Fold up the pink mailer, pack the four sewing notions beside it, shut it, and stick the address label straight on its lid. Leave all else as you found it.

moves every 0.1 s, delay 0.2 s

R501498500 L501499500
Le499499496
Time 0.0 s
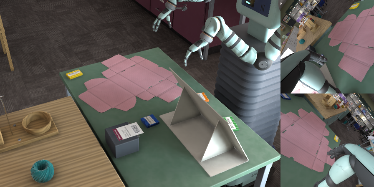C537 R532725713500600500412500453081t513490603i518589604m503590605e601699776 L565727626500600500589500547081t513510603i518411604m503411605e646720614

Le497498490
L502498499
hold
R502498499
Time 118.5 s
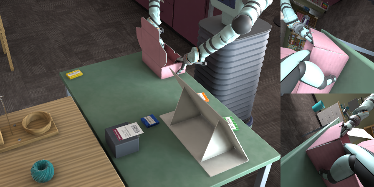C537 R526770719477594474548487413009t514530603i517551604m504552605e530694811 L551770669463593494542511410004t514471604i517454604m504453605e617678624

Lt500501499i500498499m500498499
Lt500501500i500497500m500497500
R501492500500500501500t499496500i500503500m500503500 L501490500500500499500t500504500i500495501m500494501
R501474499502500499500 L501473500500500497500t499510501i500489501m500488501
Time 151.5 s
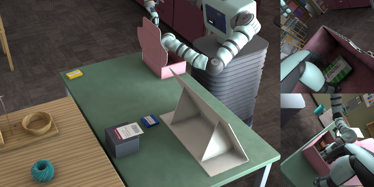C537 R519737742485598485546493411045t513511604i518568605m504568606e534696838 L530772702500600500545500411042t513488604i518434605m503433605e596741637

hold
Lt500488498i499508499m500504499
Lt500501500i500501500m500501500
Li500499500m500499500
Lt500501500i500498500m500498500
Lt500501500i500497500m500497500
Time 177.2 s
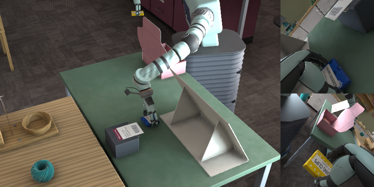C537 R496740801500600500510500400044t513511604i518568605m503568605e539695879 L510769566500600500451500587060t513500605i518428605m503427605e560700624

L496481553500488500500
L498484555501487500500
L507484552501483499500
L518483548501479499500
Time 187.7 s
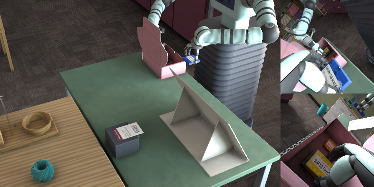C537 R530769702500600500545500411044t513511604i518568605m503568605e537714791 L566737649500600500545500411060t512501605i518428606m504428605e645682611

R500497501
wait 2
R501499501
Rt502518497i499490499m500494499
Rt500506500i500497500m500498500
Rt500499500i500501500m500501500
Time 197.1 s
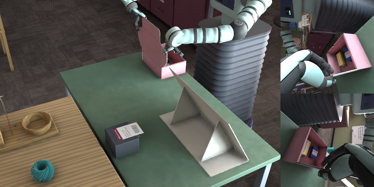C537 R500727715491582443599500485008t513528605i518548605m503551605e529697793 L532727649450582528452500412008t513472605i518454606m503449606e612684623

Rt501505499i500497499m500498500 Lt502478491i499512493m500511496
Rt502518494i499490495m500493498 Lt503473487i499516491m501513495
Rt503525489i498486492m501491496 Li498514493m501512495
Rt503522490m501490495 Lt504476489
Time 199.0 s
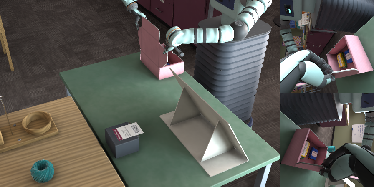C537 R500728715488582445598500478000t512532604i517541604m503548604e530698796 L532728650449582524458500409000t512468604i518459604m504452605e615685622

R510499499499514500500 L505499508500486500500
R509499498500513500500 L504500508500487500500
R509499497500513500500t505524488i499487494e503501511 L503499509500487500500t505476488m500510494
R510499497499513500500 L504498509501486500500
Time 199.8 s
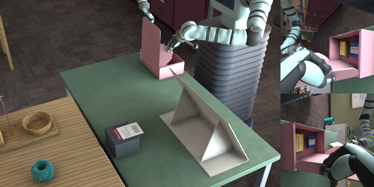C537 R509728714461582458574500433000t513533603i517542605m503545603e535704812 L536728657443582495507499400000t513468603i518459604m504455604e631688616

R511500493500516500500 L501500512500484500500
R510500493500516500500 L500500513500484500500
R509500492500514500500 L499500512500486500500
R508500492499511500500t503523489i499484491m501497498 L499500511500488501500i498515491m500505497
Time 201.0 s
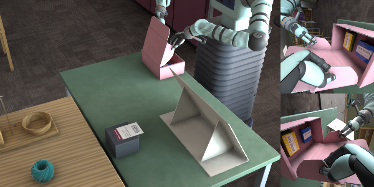C537 R520732712439574470544499410000t514533603i518543605m504544602e542713816 L542732668439574471544501410000t515467603i518457605m504457603e636696616

R509512504498500507500 L509511505496500506500e515528510
R507511504498500506500 L507510505496500506500e518537516
R506511504498500506500 L506509506496501506500t501478490m500503499e521550527
R506511503498500506500 L506510503496500506500e526560541
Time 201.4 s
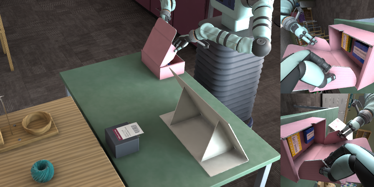C537 R524736714431564466544499410000t514533603i518543605m504543603e549720820 L546736670431565467544501410000t515467603i519457605m504457603e643705619

R505512503498500506500 L506510502497500506500e527561552
R505512503498500506500 L507511501497499505500e525554558
R505513503498500506500 L506512501496499505500t500478489m500502499e521541554
R504512503498500505500 L505512501496499505500e518527544
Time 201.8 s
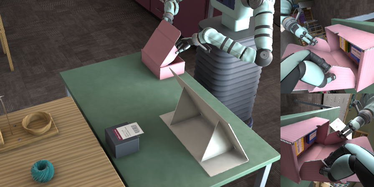C537 R527740715425555463544499410000t513533603i518543605m503544603e558727823 L549740671425556465543501410000t515466603i519456605m503457603e656734641

R503513502498500505500 L505513501497499505500e516517533
R503513502498500506500 L505513501497500505500e515511523
R503513502499500506500 L504512501496500505500
R503513502499499506500 L504512501497500505500
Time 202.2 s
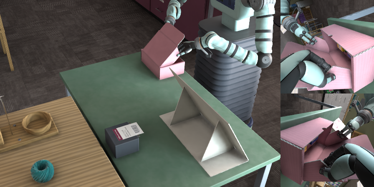C537 R529744716421548461544499410000t513533603i518543605m503544603e563730825 L550744671421548462544501410000t515466603i519456605m503457603e662741653

R503513502498499506500 L503512501497501506500
R502512502498500505500 L503511501497501505500t500479489i497518490e510501508
R501508501499500503500 Le506502507
R501503500 L501501501500500501500
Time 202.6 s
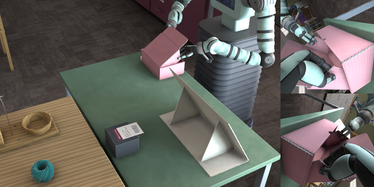C537 R530749717418539459545499411000t513533603i518543605m503544603e569733827 L552749672417539460543500410000t514466603i519456605m503456603e668743658

L501500501500500500500
R500500500501500500500
hold
hold
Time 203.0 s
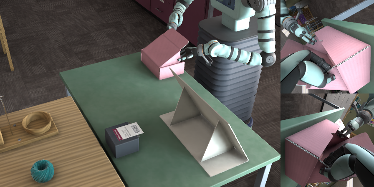C537 R530751717417536458545499411000t513533603i518543605m503544603e572735827 L552751672416536460543500410000t514466603i518457605m503456603e669744660

Rm500499500
Rt501512496i499490496 Lt500489496i498510496m500502500
Rt500499500i500499500m500499500 Lt500499500i500501500m500501500
Ri500501500m500501500 Lt500501500i501499500m500499500
Rt500499500i500502500m500502500 Lt500501500i501498500m500498500
Rt500499500i500502500m500503500 Lt500501499i500497499m500497499
Rt500498500i500503500m500503500 Lt500501499i500497500m500497500
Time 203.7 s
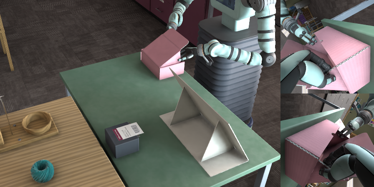C537 R530751717417536458545500411001t512531604i518544605m503545604e572735827 L552751672416536460543500410001t513469604i519456605m503456604e669744660

Rt501491500i500511500m500509501 Lt500508500i500490500m500490501
Rt501488500i500513500m500510501 Lt500512501i500489501m500489502
Rt501492500m500509501 Lt500512500i499491500m500491501
Lt500504500i499495500
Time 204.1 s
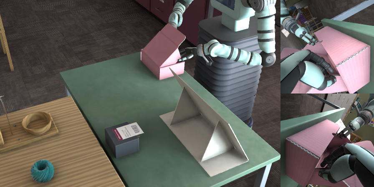C537 R530751717417536458545500411013t513525604i518551605m503552604e572735827 L552751672416537460543500410013t513475604i519449605m503449604e669744660

Lm500498500
Rt500500501
R511495505 L510494505t500498500
R528487514 L528487513e525502520
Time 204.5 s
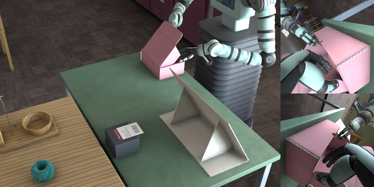C537 R530751717417536458545500411026t513520604i518558605m503558605e572735827 L552751672416537460543500410027t513482604i518442605m503442605e669744660

R538481514497501496500t500499500i499502500m500502500 L538483508501500499500e534497516
R537480506491503489500 L538485490502500498500e533487492
R530482496487505484500m500502500 L532490472503501496500
R522484489485506481500t500499500i500501500 L526494459504501494500
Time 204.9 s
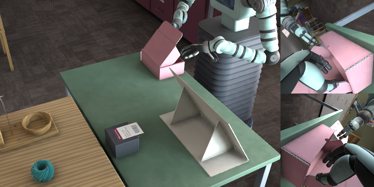C537 R542746722418539458544494410027t513519605i518559605m503559605e583737831 L564746674416538460543500410026t513480604i518442605m503442605e682741663

R519485486485506480500 L519494453506501492500t500507500i500493500m500493500
R518486487485506480500e537514479 L511492453508501490500t500512500i500487500m500487500e506466455
R518485488484506480500 L495489458510501487500t500517500i500483500m500484500e485471453
R517484489484506480500 L476488465513502483500t500517500i500484500m500484500
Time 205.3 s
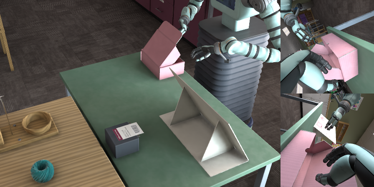C537 R552740717428552455529464411030t513518605i518561605m503561605e598743824 L575744657420550465541503409032t513483604i518438605m503438605e689728645

R512489491488505484500e518505487 L472489477511501485500
R505495496494502492500e484498505 L485492490505500492500t500506500
Re461493516
R500498502e452489516
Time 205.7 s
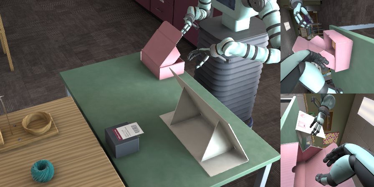C537 R559735713438560450511443419030t513518605i518561605m503561605e607746818 L568741644432569476541509409066t513500604i518421605m503421605e677722632

Re449486513 L501498502
Re448483510
Re447479506 L500499501
Re446475502
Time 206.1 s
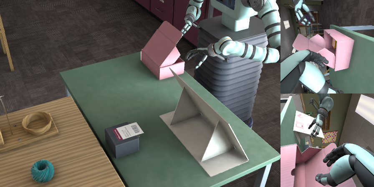C537 R559735712439560449510441420030t513518605i518561605m503561605e582740825 L567740644433570476541509409070t513502604i518420605m503420605e675721631

R501496500498500498500t500496500i500503500m500503500e453477497 L496498499501501498500
R503490495492503490500t500491500i500509500m500509500e481493492 L479494490507502490500
R504483490487505483500e507510487 L462491484513502483500
R500479487485506480500e516516484 L453492490514502482500
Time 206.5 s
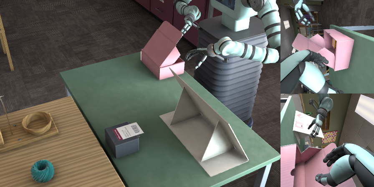C537 R559735712439560448509440420031t513517605i518561605m503561605e566732825 L566741643434571477541509409070t513502604i518420605m503420605e674721630

R496477487484506479500 L451496501512501483500
R494476488484506480500 L453499513509501486500
R493475488484506480500 L456503523507501490500
R492475488484506480500 L457505526506501492500
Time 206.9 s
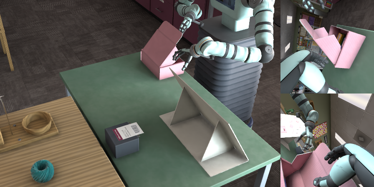C537 R559725705454564438479425438047t513510605i518569605m503569605e573740816 L544739640457590497542517411070t513502604i518420605m503420605e639713624

R491475487484506480500e515512471 L458507527506501492500
R491475487484506480500e515511468 L458508527506500492500
R492478488486506482500e517509469 L461507524505500493500
R496487493492504490500e511505481 L478503515502500496500
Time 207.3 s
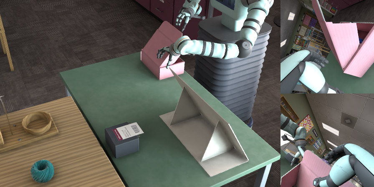C537 R555716700466561428454423456047t513509605i518570605m503570605e578744806 L528742650468595506542520411070t513502604i518420605m503420605e621711630

L494500506
R503498501499500500500
hold
hold
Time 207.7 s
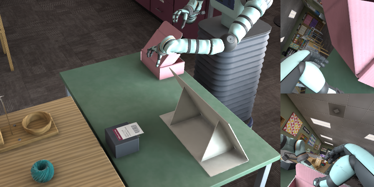C537 R553711696472556422438427469047t513509605i518570605m503570605e583746798 L517745657476596511543521412070t513502604i518420605m503420605e608708638

hold
hold
R500499502
L501499501
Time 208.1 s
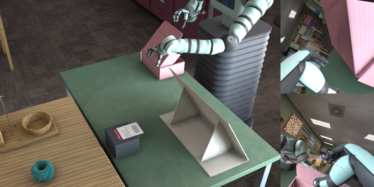C537 R553710696472556422438427470047t513509605i518570605m503570605e583746798 L517745657475596511543521412070t513502604i518420605m503420605e608708638

hold
hold
R499500500 L500500503
R492507497 L496506514
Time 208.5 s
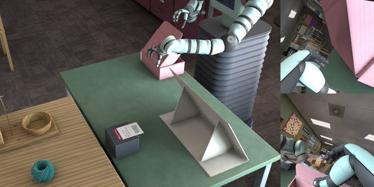C537 R553710696472556422439427470047t513509605i518570605m503570605e583746798 L517745657475596511543521412070t513502604i518420605m503420605e608708638

R486514495 L492513526
R485516495 L490518530
R488514496 L492522528
R494507497 L498527519
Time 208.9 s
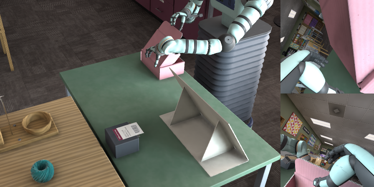C537 R548716694472556422439427470047t513509605i518570605m503570605e581746800 L514751666475596511543521412070t513502604i518420605m503420605e605710643

R499501499 L504530509
L507519504
L508505503
L506499503
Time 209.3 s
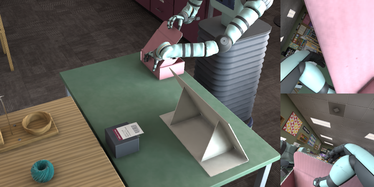C537 R546718693472556422439427470047t513509605i518570605m503570605e581746800 L514762671475596511543521412070t513502604i518420605m503420605e604714648

hold
hold
Rt500504500i500497500m500497500
Rt500506500i500495500m500495500
Rt500506500i500495500m500495500
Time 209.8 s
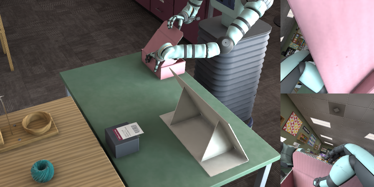C537 R546718693472556422439427470047t513509605i518570605m503570605e581746800 L515762672475596511543521412070t513502604i517420605m503420605e606716647

Rt500505500i500495500m500495500
Rt500504500i500495500m500495500
Rt500504500i500495500m500495500
Rt500504500i500495500m500495500
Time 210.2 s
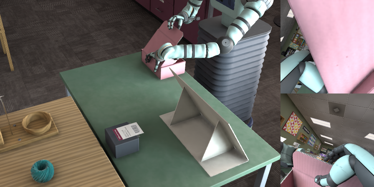C537 R546718693472556422439427470035t513516605i518563605m503563605e581746800 L515762672475596511543521412070t513502604i517420605m503420605e606716647

Rt500504500i500495500m500495500
Rt500504500i500495500m500495500
Rt500505500i500495500m500495500
Rt500505500i500495500m500495500 Li501500500
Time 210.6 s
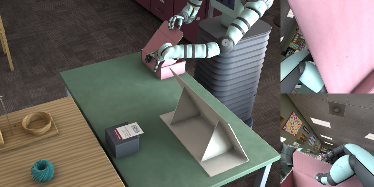C537 R546718693472556422439427470024t513520605i518557605m503557605e581746800 L515762672475596511543521412070t513502604i517420605m503420605e606716647

Rt500505500i500495500m500495500
Rt500505500i500495500m500495500
Rt500505500i500495500m500495500
Rt499505500i500495500m500495500 Li500499501
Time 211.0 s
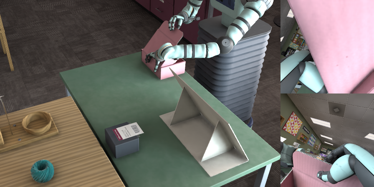C537 R546718693472556422439427470014t513525605i517552605m503552605e581746800 L515762672475596511543521412070t513502604i518420605m503420605e606716647

Rt499505500i500494500m500495500
Rt500505500i500494500m500495500
Rt500506500m500496500 Li500501500
Rt501507498i500495498m500498499 Li500502500
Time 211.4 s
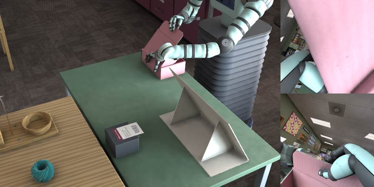C537 R546718693472556422439427470002t513531605i518546606m503546605e581746800 L515762672475596511543521412071t513502604i518418606m503420605e606716647

Rt502517492i499489494m501495496
Rt503526486i498483490m501492494
Rt503527485i498482490 Li500500499
Ri498482491m500491495
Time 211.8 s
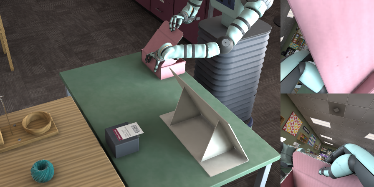C537 R546718693472556422439427470000t513533605i518544606m503544605e581746800 L515762672475596511543521412070t513502604i518420606m503420605e606716647

Rt503526487
hold
hold
hold
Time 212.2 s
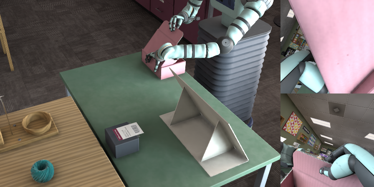C537 R546718693472556422439427470000t513534604i518544605m502544605e581746800 L515762672475596511543521412070t513502604i518420605m503420605e606716647

hold
hold
R502499501
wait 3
Re507503496
Re527508488
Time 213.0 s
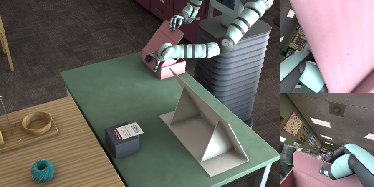C537 R546718693472556422439427470000t513534604i518544605m502544605e581746800 L515762672475596511543521412070t513502604i518420605m503420605e606716647

Re542509482
R501498500500500500500e546506478
Re545503475
R501499501e544500474
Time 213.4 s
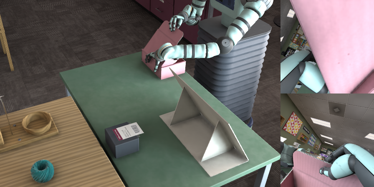C537 R546718693473556422439427469000t513534604i518544605m502544605e591749796 L515762672475596511543521412070t513502604i518420605m503420605e606716647

R502501502500500501500e538497480
R505506504497500507500e520499504
R508511506493500513500e505501526
R510514507492500516500
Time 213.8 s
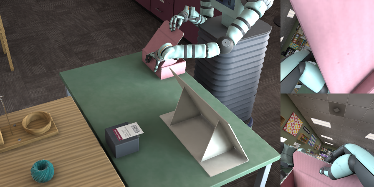C537 R547718693472555421440426470000t513534604i518544605m502544605e612749788 L516762671475596511543521412070t513502604i518420605m503420605e606716647

R510514507492499516500
R510515506492499516500
R510515505492499516500
R510515505492499516500t502525487i498480490
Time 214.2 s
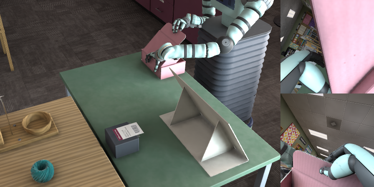C537 R551724696461537416459411480000t513534604i518544605m502543605e615749798 L516762672475596511543521412070t513502604i518420605m503420605e606716647

R508516504492499516500
R504518502492499516500
R499519499493499516500 Li500500501
R494516497494500514500
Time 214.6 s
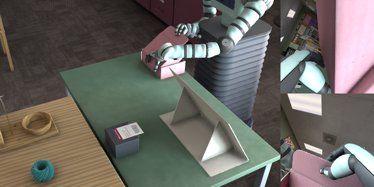C537 R554729698456519412478403490000t513535604i518545606m502543605e616748800 L516762672475596511543521412070t513502604i518420605m503420605e606716647

R489513494495500511500
R485511490497500508500t502524488i498479490 Lt502500501
R483510489499500504500 Li505500500
R486507490 Lt505500501i507500500
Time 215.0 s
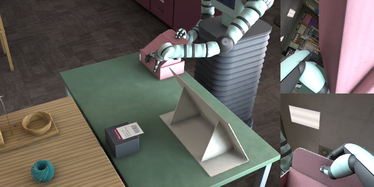C537 R553734698454500411499400501000t516538603i518547606m502545605e611749797 L515762671475596510544521413070t510502604i514419605m503420605e605715648

R491505493502500500500 Li508500500
Lt506498501
R497502496
Lt504497500i506500500
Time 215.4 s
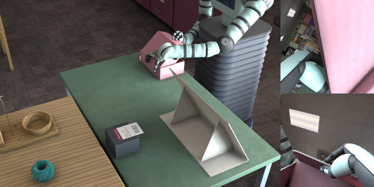C537 R549736696454496412504400503000t514538603i517548607m501553608e606749794 L515762671476596511544521413071t511504604i515420605m503420605e605715648

Re491500502 Lt504497500
Re479500509 Li507500500
Re469499514
Re463497515
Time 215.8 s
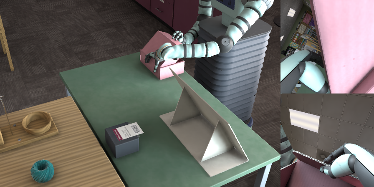C537 R549736696453495412504400503000t514537603i517548607m501553608e605749794 L515762671476596510544521413069t513501604i516420605m503420605e605715648

Re460494514 Li507499500
Re458492511 Lt503500500
Re457489508
R497502497e456486505 Lt502501500
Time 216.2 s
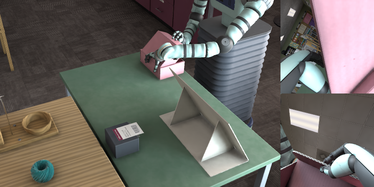C537 R549736696453495412504400503000t514537604i517548607m501553608e587747802 L515762671476596511545521413068t514501604i517420605m503420605e605716647

Re454483501
R498502497t501517492i499483493m502488495e458482498 Li506499500
R499499496t500505498i500495498m501496499 Lt501500500
R499497496502499498500t500499500i501500500m500501500 Li506498500
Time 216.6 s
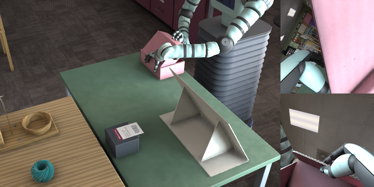C537 R549736696453495412504400503000t514537604i517548607m501553608e574743804 L515762671476596511545521413069t514502604i518420605m503420605e605716647

R500499497503500496500t501498500i501501500
R501501498503501496500t500498500i500501500m500501500 Lt500500501
R501502499503502496500t500497500i500501499m500501499 Li503500500
R500503499503502496500t500493500i500508499m500503498
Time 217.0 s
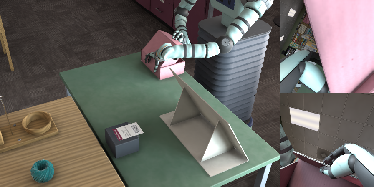C537 R549736695453498412501400501005t514536604i517551607m501556608e569741804 L515762671475596511544521413070t514502604i520419605m503420605e606716647

R500504499502502496500t500487501i500512499m501507498
R500503500502502497500t499488501i500509497m501504497 Lt500497500i498502500m501501500
R501502500502502497500m502500497 Lt500493501i497505501m501503500
R501502500502502497500t499496500i500500498m502496498 Lt500489501i498508501m500504500
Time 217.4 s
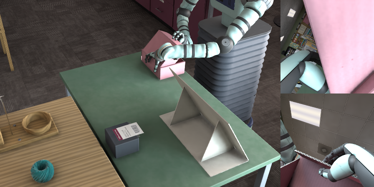C537 R549737694449504414495400498020t514529604i517559607m502563607e572742804 L515762671475596511544521413071t513503605i520419605m503420605e606716647

R499505499504504494500i500498499m501494499 Lt500492500
R498507497506506491500i500497500m501493499 Lt501497500i500503500m499500500
R497509496507507490500t500499500i500496500m500491499 Lt501501500i501499500m500498500
R495509495507507491500i500496500m499489499 Lt501504500i501497500
